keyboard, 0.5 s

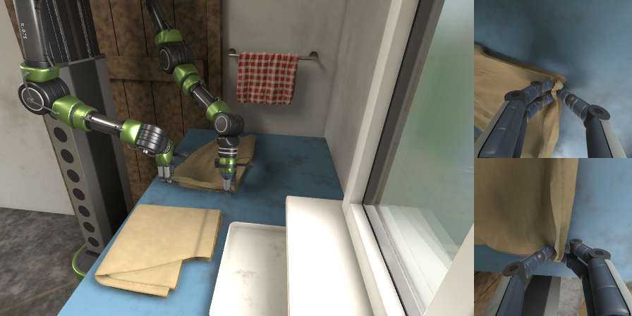R -237 576 890, 3 99 17, -14 17 -98, 3, tips 0 -8 147, 12 15 146, -12 10 148. L -17 576 839, 5 95 30, -13 31 -94, 3, tips 0 14 146, 12 -7 148, -12 -6 148. Base. Camera 597, 1 48 88, 100 -2 0

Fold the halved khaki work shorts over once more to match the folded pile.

R> x3 thumb 0 28 -20 index 0 -24 -12 middle 0 -23 -14 L> x3 thumb 0 -30 -20 index 0 23 -16 middle 0 22 -15
